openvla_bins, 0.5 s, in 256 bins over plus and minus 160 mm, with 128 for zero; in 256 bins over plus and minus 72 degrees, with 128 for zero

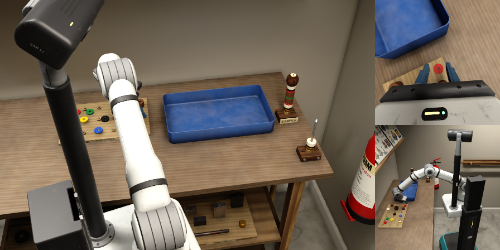R -172 -20 1617, 49 71 51, -22 67 -71, 42. Base. Camera 1138, -2 -74 -68

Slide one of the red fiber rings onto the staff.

128 145 143 128 128 128 96 128 128 128
